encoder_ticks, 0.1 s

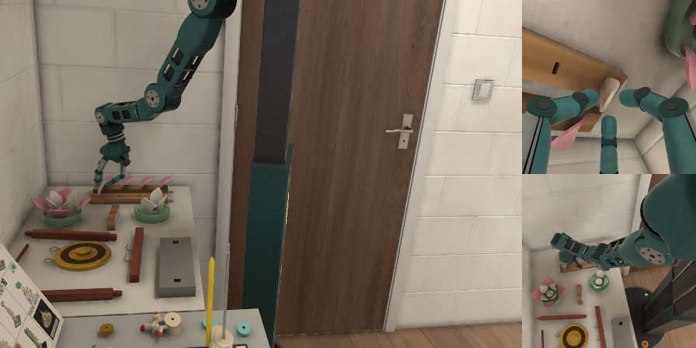R joints 25 25 52 -12 -90 -41, 482 -173 79, 36 11 -93, 89 26 38, 27, tips 0 -22 153, 19 11 153, -19 11 153. Torso joints 835. Base. Camera -198 1366 699, 8 -94 -33, -99 -11 7
2336,2330,2636,1917,1023,1586,27,0,-22,153,19,11,153,-19,11,153,835,0,0,2048

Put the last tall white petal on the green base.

2329,2358,2551,1917,1079,1604,28,0,-22,153,19,11,153,-20,11,153,835,0,0,2048
